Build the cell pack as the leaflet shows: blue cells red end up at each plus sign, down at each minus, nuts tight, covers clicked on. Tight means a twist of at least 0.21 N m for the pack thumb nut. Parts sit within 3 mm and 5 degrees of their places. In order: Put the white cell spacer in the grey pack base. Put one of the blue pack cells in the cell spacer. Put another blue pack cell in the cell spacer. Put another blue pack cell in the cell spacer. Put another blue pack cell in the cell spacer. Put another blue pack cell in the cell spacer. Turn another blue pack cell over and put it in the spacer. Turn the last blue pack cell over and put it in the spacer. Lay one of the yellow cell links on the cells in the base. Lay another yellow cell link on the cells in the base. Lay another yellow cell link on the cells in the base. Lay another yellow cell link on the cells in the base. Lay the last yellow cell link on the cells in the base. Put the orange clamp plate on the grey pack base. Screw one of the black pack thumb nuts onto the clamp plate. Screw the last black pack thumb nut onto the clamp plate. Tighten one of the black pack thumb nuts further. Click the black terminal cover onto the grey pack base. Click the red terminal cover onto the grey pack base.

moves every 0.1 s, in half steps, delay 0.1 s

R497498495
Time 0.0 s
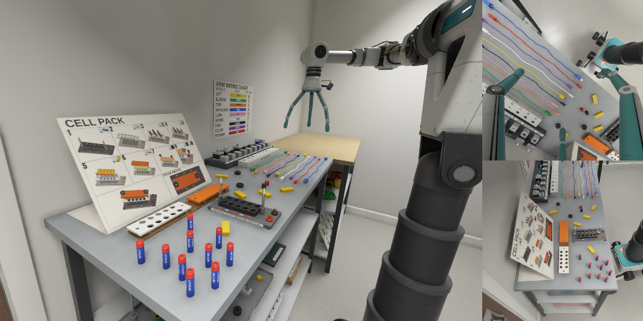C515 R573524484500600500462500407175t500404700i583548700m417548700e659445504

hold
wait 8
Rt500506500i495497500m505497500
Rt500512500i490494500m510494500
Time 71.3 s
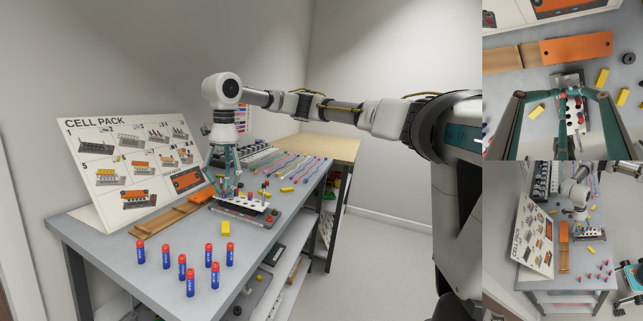C515 R490566398502600502593497536014t500488698i512508699m488507699e559502450

hold
Rt500497500
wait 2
Rt500499500
Rt500499500m499500500
Rt500499500
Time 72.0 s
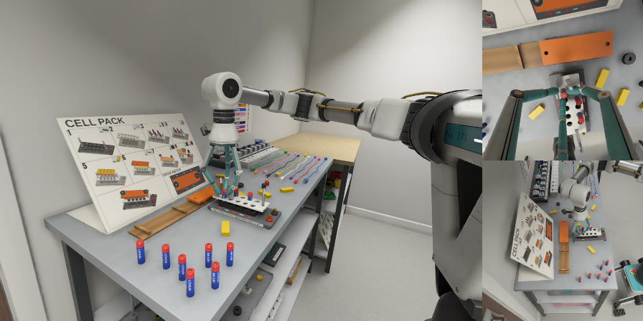C515 R490566398502600502593497536019t500484699i513508699m486508699e559502450

Rt500500501
R501496498t500497500i503501500m497502500
R501480496t500497500
R504464489500498500500t500498500i502501500
R507454458500496500500
R512458426500494500500
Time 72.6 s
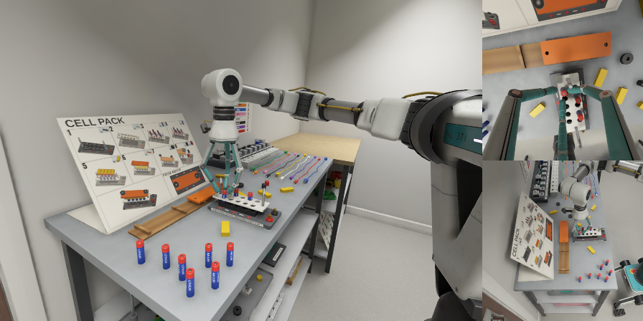C515 R491563397502600502593497536025t500481699i516509699m483510699e559501449

R517468390500490500500
R520480366500488500500e442484459
R523490352497486501500
R524498346497486501500
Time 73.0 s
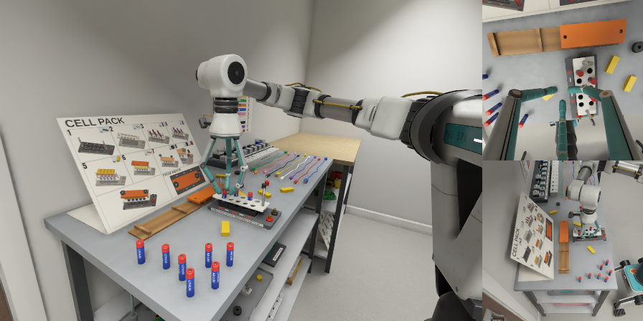C515 R493558378502600502591498542025t500481699i516509699m483510699e549497442

R524504346497486501500
R524508348497486501500
R523512357497488501500
R521516372497490501500
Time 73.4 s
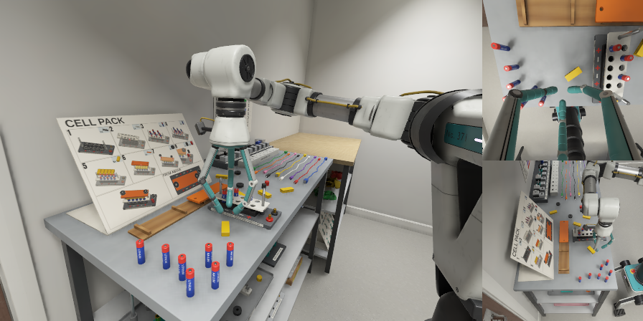C515 R497559354501600501587499549025t500481699i516509699m483510699e536497431

R517520405497492501500
R511520438498494499500
R506514468
hold
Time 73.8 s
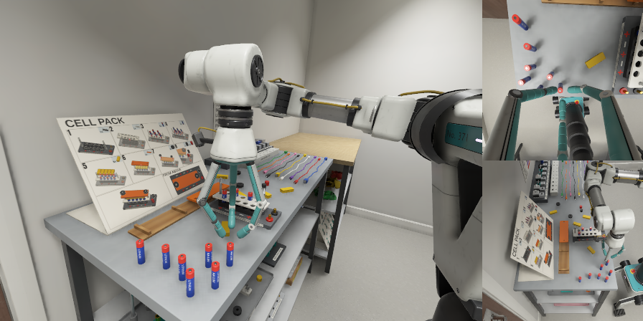C515 R499562341501600500585499552025t500481699i516509699m483510699e530498423

R502502494
hold
hold
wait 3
R501510498499500502500
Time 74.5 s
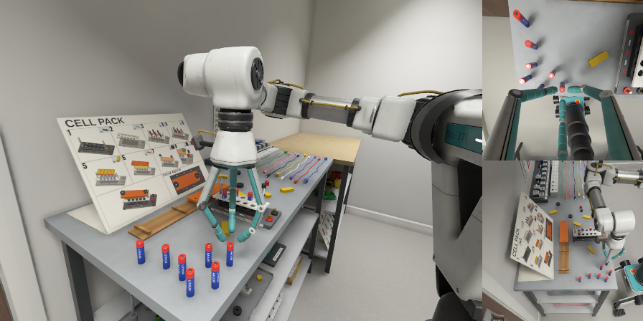C515 R499563341501600500585499552025t500481699i516509699m483510699e530499423

R499524497
R499534497
R499534497
R499524497
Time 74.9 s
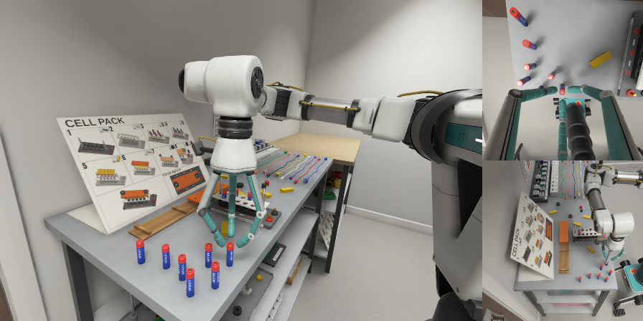C515 R498567341500600500585500552025t500481699i516509699m483510699e530500423

hold
hold
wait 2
Rt500504500i496498500m504498500
hold
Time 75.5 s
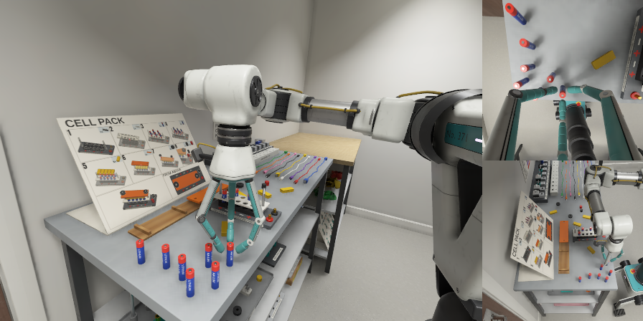C515 R498569341500600500585500552025t500481699i516509699m483510699e530502423

Rt500504500i496498500
Rt500504500i496498500m504498500
Rt500504500i496498500
Rt500504500i496498500m504498500
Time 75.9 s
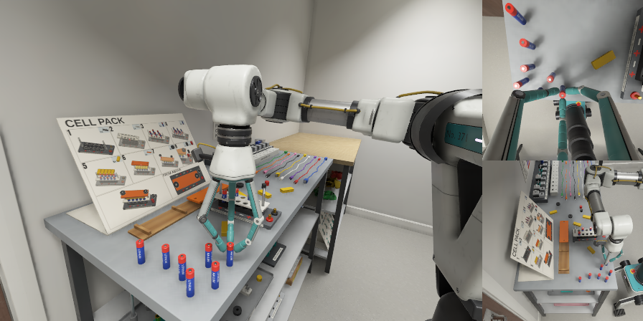C515 R498569341500600500585500552013t500487699i511506699m488507699e530502423

Rt500502499i498498499m502498499
Rt500506497i491495496m509495496
Rt500511495i485491493m515491493
Rt500513496i483490493m517491493
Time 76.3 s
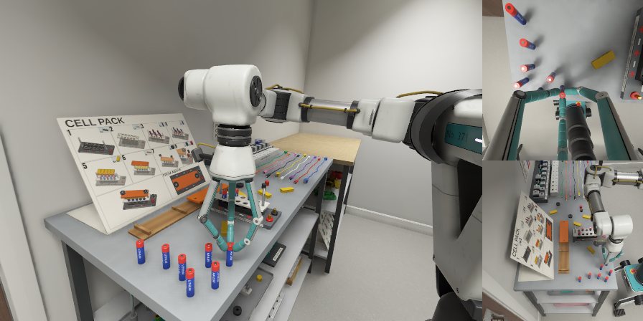C515 R498569341500600500585500552009t500489698i509505699m490506699e530502423

Rt500512496
hold
hold
R503488509502502501500
R503478524
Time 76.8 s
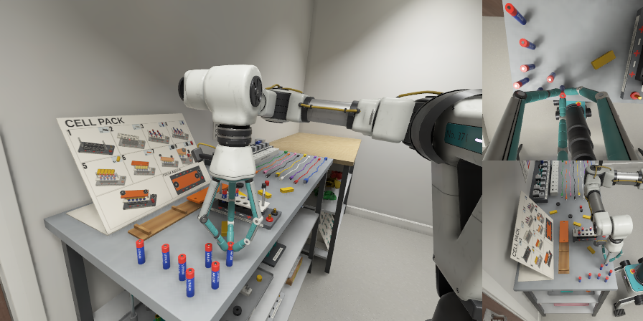C515 R498569341500600500585500552009t500490698i509505699m490506699e530502423

R505466560502506501500e540482548
R507460592500510500500e564480572
R510458624500514500500
R512458644500514500500
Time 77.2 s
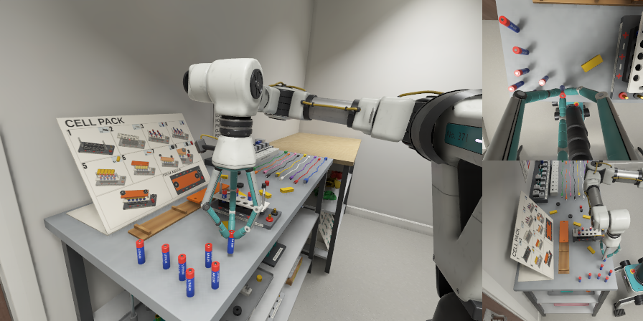C515 R498565349500600500587500550009t500490698i509505699m490506699e534500429

R513460655500516500500
R513462655500516500500
R512468644502514501500t500511496i483491492
R510474629503512499500
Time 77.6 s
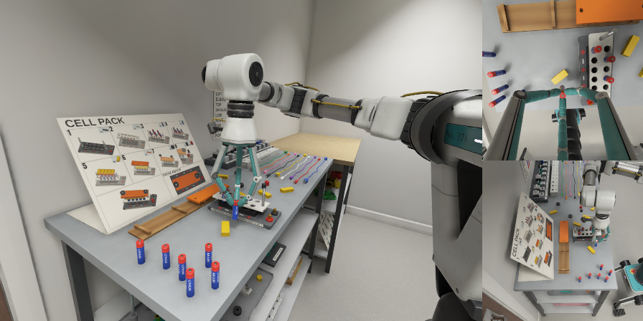C515 R500559373499600499591501542009t500490698i509505699m490506699e551498444

R508486597503510499500
R505498564
R503504532
hold
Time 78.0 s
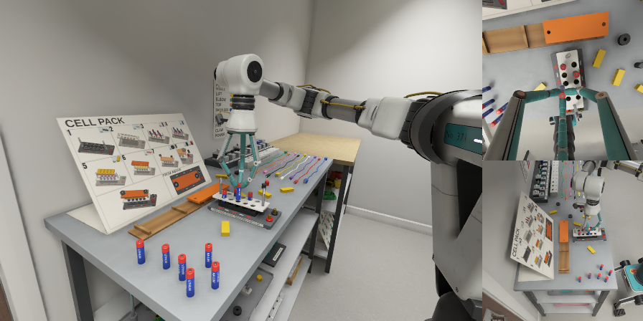C515 R502556391500600500593500537009t500490698i509505699m490506699e564499452

hold
hold
hold
hold
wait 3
